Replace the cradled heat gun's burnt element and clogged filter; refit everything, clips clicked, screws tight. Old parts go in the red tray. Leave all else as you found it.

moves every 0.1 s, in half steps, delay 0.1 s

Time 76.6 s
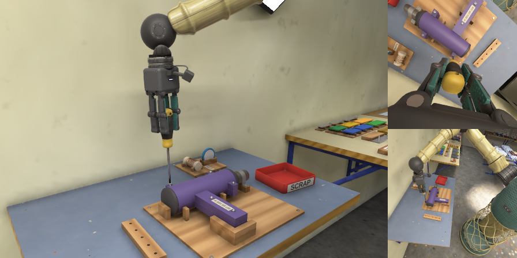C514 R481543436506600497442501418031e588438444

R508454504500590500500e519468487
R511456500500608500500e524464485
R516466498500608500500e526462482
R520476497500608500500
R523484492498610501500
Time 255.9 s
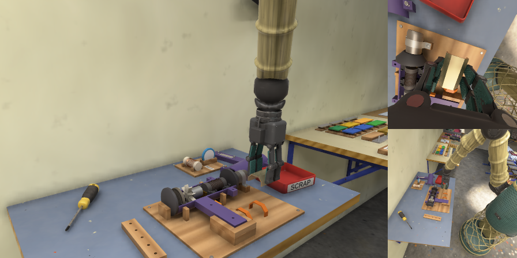C514 R550578433499600500562501422047e539419369

R523568494
R508574497
R500556500
R499530498
R499512498
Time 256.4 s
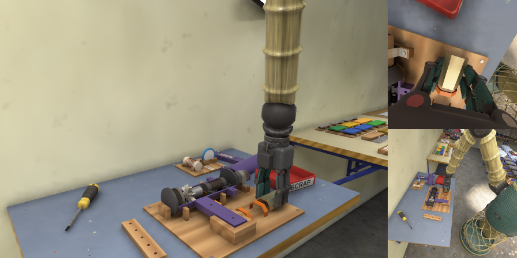C514 R553594433500600500562500422047e543425385

R499508498
R500508500
hold
R499504498
R499504498
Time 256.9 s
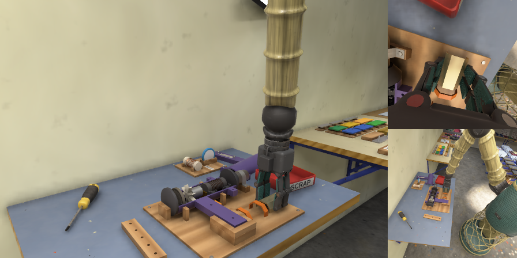C514 R553595432500600500562500422047e544426387

hold
hold
R500500500
hold
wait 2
R499500498500500500510
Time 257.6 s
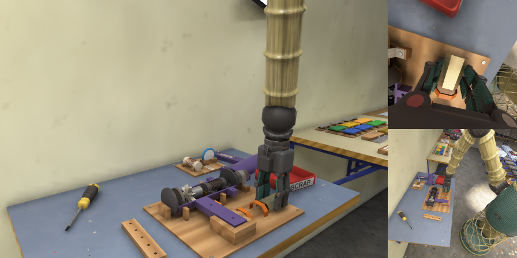C514 R553595432500600500562500422047e544426387

hold
hold
hold
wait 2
R500496500
R500490500
